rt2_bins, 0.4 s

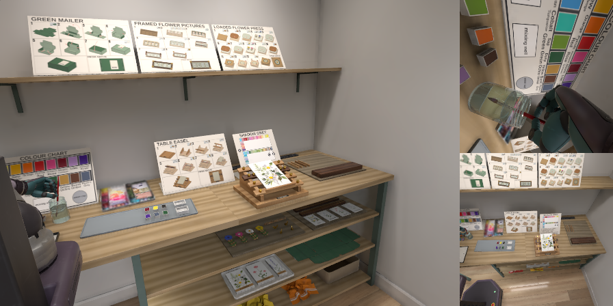R 656 46 125, 3 -87 -49, 100 3 0, 0, tips 17 36 107, 19 53 108, 6 44 67, -10 41 61, -21 40 55. Base. Camera -597 -272 580, 89 -36 -27, -38 -92 -4

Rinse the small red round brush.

0 138 117 128 128 128 128 255 128 128 128 128 128 128 128 128 128 128 128 128 128 128 128 128 128 128
